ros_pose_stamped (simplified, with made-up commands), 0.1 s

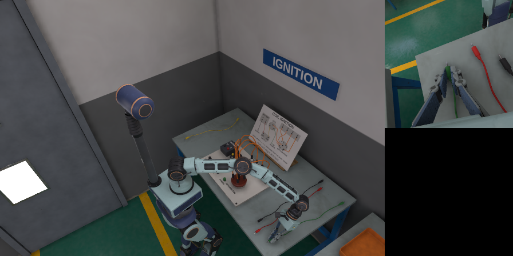R 255 -504 24, -56 16 -81, 27 96 0, 11. Base. Camera -394 -944 1518, 39 66 -65, 78 -60 -14
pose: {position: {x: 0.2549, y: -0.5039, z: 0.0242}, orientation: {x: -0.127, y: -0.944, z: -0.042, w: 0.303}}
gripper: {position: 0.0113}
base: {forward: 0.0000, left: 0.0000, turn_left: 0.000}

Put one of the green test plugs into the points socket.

pose: {position: {x: 0.2664, y: -0.5049, z: 0.0574}, orientation: {x: -0.088, y: -0.948, z: -0.030, w: 0.304}}
gripper: {position: 0.0000}
base: {forward: 0.0000, left: 0.0001, turn_left: 0.000}
